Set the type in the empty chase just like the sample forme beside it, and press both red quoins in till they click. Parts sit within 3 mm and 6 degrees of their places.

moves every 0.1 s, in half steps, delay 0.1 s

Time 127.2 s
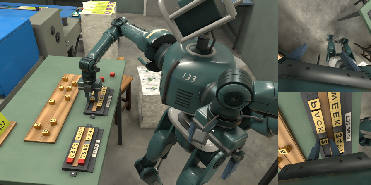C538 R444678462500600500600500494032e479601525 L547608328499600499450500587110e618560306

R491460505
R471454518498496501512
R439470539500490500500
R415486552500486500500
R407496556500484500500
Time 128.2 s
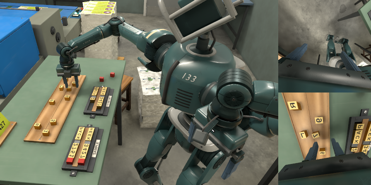C538 R412671482501600500599499512044e473599520 L546608328499600499450500587110e618560306

R483508511e492494493
hold
hold
hold
R501518502500500500491
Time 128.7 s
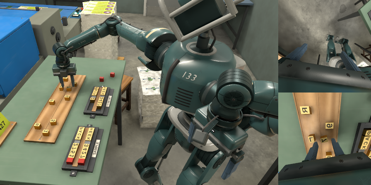C538 R408672484500600501599500514044e472598519 L547608328499600499450500587110e618559306

R501534502
R501528502
hold
hold
hold
hold
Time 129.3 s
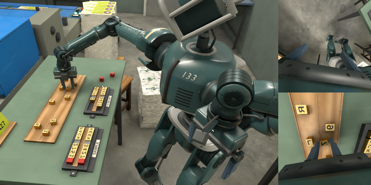C538 R408677484500600501599500514035e471599518 L546608328499600499450500587110e618559306

hold
R500500500500500500480
hold
hold
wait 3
R500486500
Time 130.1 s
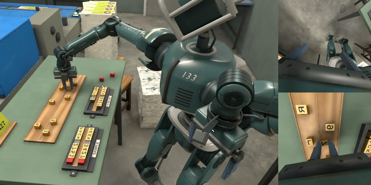C538 R408677484500600500599500514023e471599518 L547608328499600499450500587110e618559306

R498460501500500500490
R513446486498502501500
R543450466499506503500
R568468448500510504500
R579490440499514507500
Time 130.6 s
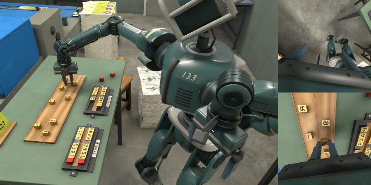C538 R412668481499600500599501512023e475598521 L546608328499600499450500587110e618559306

R583504435499514507500
R585506434498514505500
R583506435498514505500
R582510436498514505500
R568520448500510504500
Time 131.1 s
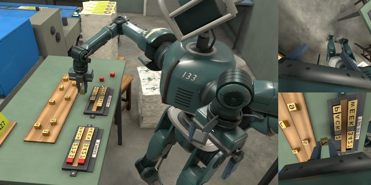C538 R437667462491600500600509498023e480599525 L547608328499600499450500587110e618559306

R540534469499506503500
R518534486500504500500
hold
hold
hold
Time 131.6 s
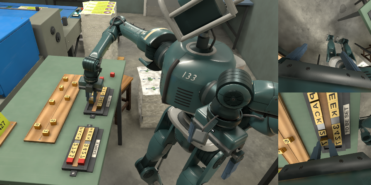C538 R444674456490599501599510493023e477600523 L546608328499600499450500587110e618559306

R500508504498500501500
R500514509
R502512508
R503506505499500498500
R500508504499500489500
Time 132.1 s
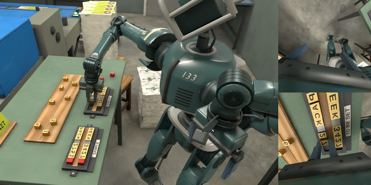C538 R445676458490599500599510493023e478600524 L546608328499600499450500587110e618559306

R498514505500500482500
R497512504499500485500
R498508501
hold
hold
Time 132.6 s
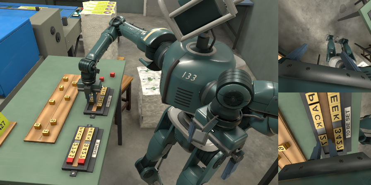C538 R444678458500600499600500493023e477600523 L546608328499600499450500587110e618559306

hold
R500500500500500500510
R500500500500500500509
hold
hold
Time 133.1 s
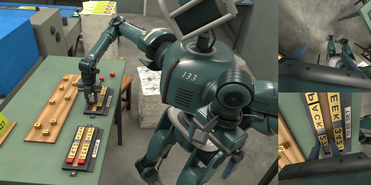C538 R444678458500600499600500493032e477600523 L547608328499600499450500587110e618559306

R497486499
R494462494500498500500
R476454476500494500512
R449470448502490499500e442484454 Le500500500
R430486428502488499500e419480430
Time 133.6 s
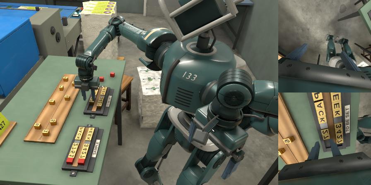C538 R441671455500600499600500496038e476599522 L547608329499600499450500587110e618559306

R422494421500486500500e423478419
R425498422500484500500e431484417
R424498425501484502500
R425498422500486500500
R426500424500486500500
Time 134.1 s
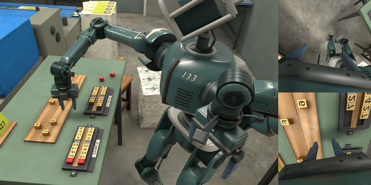C538 R418670432501600500599499511044e453595495 L547608328499600499450500587110e618560306

R435504433499488503500
R450512449499490503500
R468514469
R487508489500498500500
R497502499
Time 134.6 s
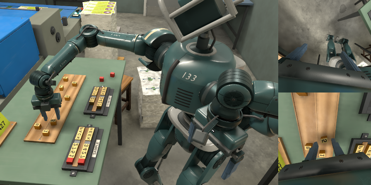C538 R407672420500600500598500519044e447597480 L546608328499600499450500587110e618560306

hold
hold
R502518499500498500492
R504534498500496500500
R502528499
hold
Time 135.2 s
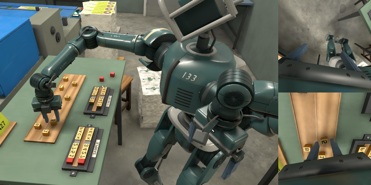C538 R407676420501600500598499520036e447599479 L547608328499600499450500587110e618560306

hold
hold
hold
hold
R500500500500500500479
hold
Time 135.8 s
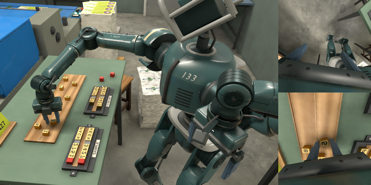C538 R407677420500600500598500520030e447599479 L547608328499600499450500587110e618560306

hold
hold
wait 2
R500484500
R500456500
R516444514499504503500
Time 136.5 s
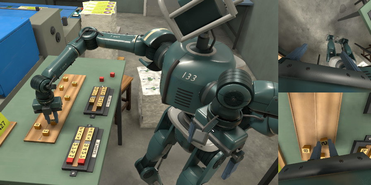C538 R407676420500600500598500520023e447598480 L546608328499600499450500587110e618560306

R547452538500510504500
R571472562498514505500e536482589
R581492570498516505500e545490594
R584504573498518505500
R587508574500518504500
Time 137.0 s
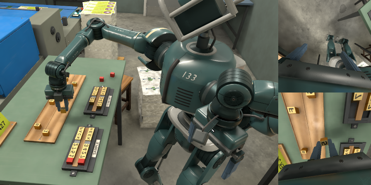C538 R423666433495600499599505510023e457594503 L547608328499600499450500587110e618560306

R584508573500518504500
R584510573500518504500
R569520558500514504500
R541534535501508502500
R517534516500504500500
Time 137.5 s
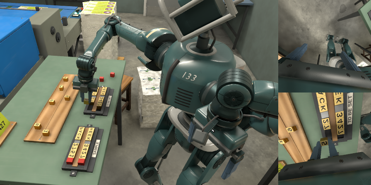C538 R442669450490599500599510495023e472598519 L547608329499600499450500587110e618560306

R506518506
hold
R500500500
hold
hold
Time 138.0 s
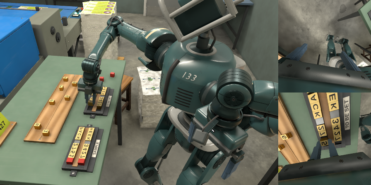C538 R444674452490599500599510494023e474599521 L547608328499600499450500587110e618560306

R499506503
R501514506
R503512505
R505506504
R500508504500500491500
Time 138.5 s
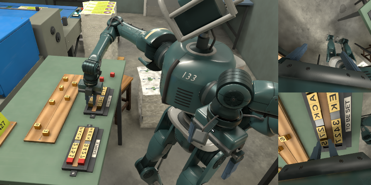C538 R444676453490599500599510494023e474600521 L546608328499600499450500587110e618560306

R496512505499500480500
R497512504499500485500
R498508501499500494500
hold
hold
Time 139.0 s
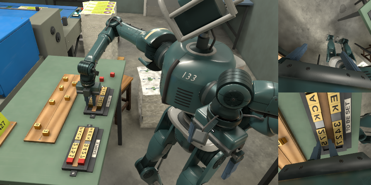C538 R444678454500600499600500493023e473600520 L547608328499600499450500587110e618560306

hold
R500502500500500500510
R500502500500500500509
hold
hold
R499486498
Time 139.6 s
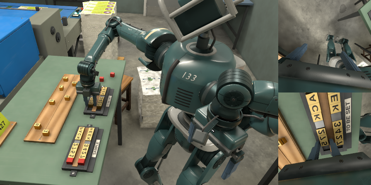C538 R444679454500600499600500493032e473600520 L547608328499600499450500587110e618560306

R494460494
R480454475500500500512
R455470445e449482450
R436486423e426476424
R433494416500498500500
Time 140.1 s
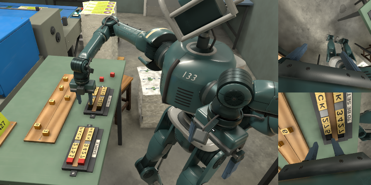C538 R437671446500600499600500494044e468598515 L547608328499600499450500587110e618559306

R433498418
R433500418501498502500
R433498416
R433498416500498500500e458498404
R433498416e466500402
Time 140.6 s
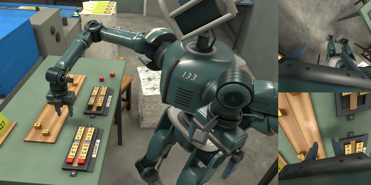C538 R417670420501600500600499495044e449595486 L546608328499600499450500587110e618559305

R433500418e473502399
R442504429501498502500
R455510445
R471514468
R487508489
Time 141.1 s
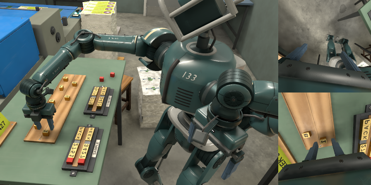C538 R405672404501600501600499496044e444597466 L546608328499600499450500587110e618559306

hold
hold
hold
R501518502500498500492
R503534501
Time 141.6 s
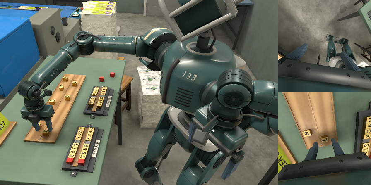C538 R404673403500600500600500497038e444598463 L547608328499600499450500587110e618559306

R503528501
hold
hold
R500500500
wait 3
R500500500500500500479
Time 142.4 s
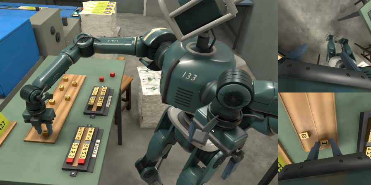C538 R404677403500600500600500497036e444600463 L547608328499600499450500587110e618559306

hold
hold
hold
hold
hold
R500484500
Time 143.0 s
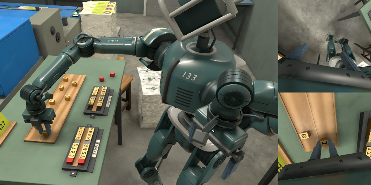C538 R404677403500600500600500497023e444600463 L547608328499600499450500587110e618559306

R500456500
R515444515499500503500
R541452546
R561472572499502503490
R569490583500502504500
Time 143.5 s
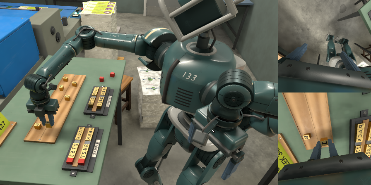C538 R412666412498600500600502497023e446593477 L547608328499600499450500587110e618559306

R575502585502502504500
R575506585502502504500
R575506585502502504500e547500593
R576506587502502504500
R575506585500502504500
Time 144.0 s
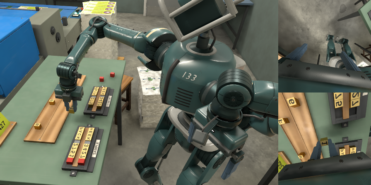C538 R431667435493600501600507495023e458594504 L546608328499600499450500587110e618560306

R572508584500502504500
R559520568501502502500
R535536540
R516534517
R506518506
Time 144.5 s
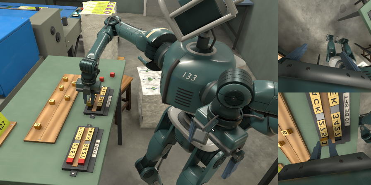C538 R444673449490600501599510494023e471598518 L547608328499600499450500587110e618560306

hold
hold
hold
R499508503
R499514507
R502512508499500503500
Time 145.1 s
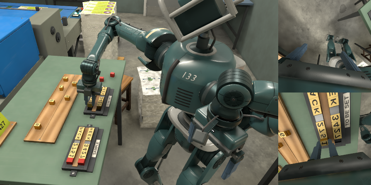C538 R444675450491600501599509494023e471599519 L547608328499600499450500587110e618560306

R503506505500500500500
R502508504499500489500
R498512505499502480500
R497514506499500485500
R497508504501500493500
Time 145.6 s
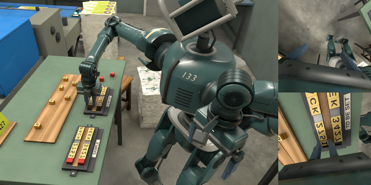C538 R444678451499600500600501494023e471599518 L546608328499600499450500587110e618560306

R501504502
R501502502
hold
hold
R501502502500500500510
R501502502500500500509
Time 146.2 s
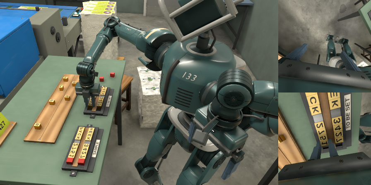C538 R444678452500600500600500494023e470599518 L547608328499600499450500587110e618560306

hold
hold
R501486502
R500460504
R502454529500500500512
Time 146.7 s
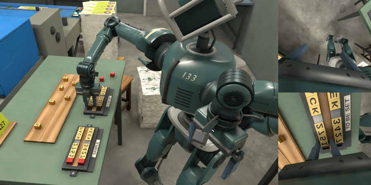C538 R444678452500600500600500494032e471599518 L546608328499600499450500587110e618560306

R506468567500498500500
R510486595
R511494605500498500500
R512498607e599528540
R511500605500498500500
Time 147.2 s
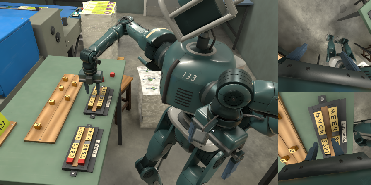C538 R446670474500600500600500495044e495603532 L547608328499600499450500587110e618560306

R510500604
R511500605502498499500
R511500605502498499500e571510510
R510502604e567510507
R508510587501498502500e551510502
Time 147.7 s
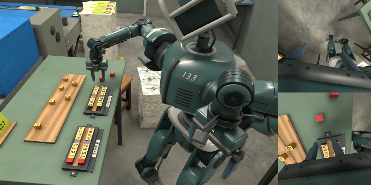C538 R449670502500600500600500496044e517607537 L547608328499600499450500587110e618560306

R507524560
R504526532
R500514513
hold
R499500498
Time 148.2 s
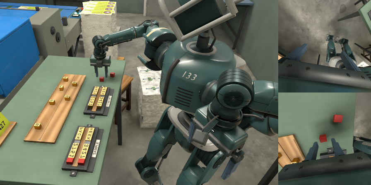C538 R450674514500600500600500497044e521608537 L546608328499600499450500587110e618559306

hold
hold
R499512503
R497524504500500500492
R497528506
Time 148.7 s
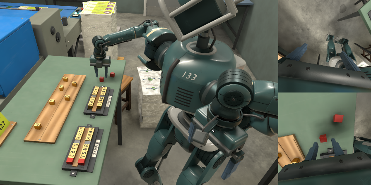C538 R450676514500600500600500497043e520607537 L547608328499600499450500587110e618559306

R497524506
hold
R500504500
hold
R500500500
R500500500500500500478
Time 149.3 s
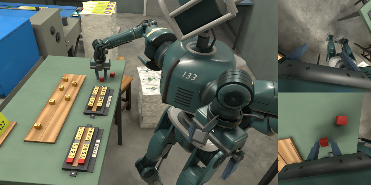C538 R449680515500600500600500497036e519607537 L547608328499600499450500587110e618559306

hold
hold
hold
hold
hold
R500494500
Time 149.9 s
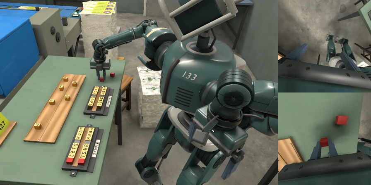C538 R449680515500600500600500497023e519607537 L547608328499600499450500587110e618559306

R500472500e504502500
R500446496e509504500
R502434474501500497500
R503438446500500496500
R504464418500500496500
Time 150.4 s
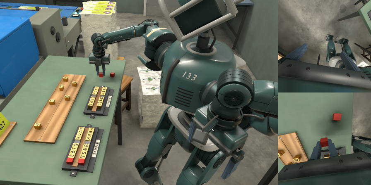C538 R450669511500600500600500497023e520607537 L547608328499600499450500587110e618559306

R507488399499502494500e448496496
R510502391499502494500e434496492
R509502389499502494500e423490487
R509502389499502494500e415486482
R507502390499502494500e410484475
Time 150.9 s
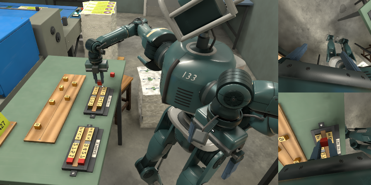C538 R452666480506600500600494496023e500604534 L547608328499600499450500587110e618559306

R508502392499502494500
R508502392499502494500
R508504392499502494500
R507508399
R506518426498502496500
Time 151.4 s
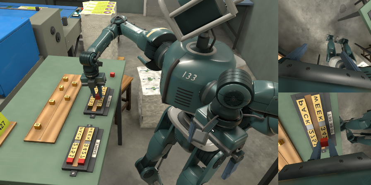C538 R454667451512599500599488494023e473598520 L546608328499600499450500587110e618559306

R504528457
R501522481
hold
hold
hold
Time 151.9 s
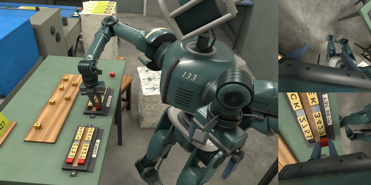C538 R455671445513599499599487494023e468598515 L547608328499600499450500587110e618559306

R498508501
R499518503
R501520506
R500516509
R497512506
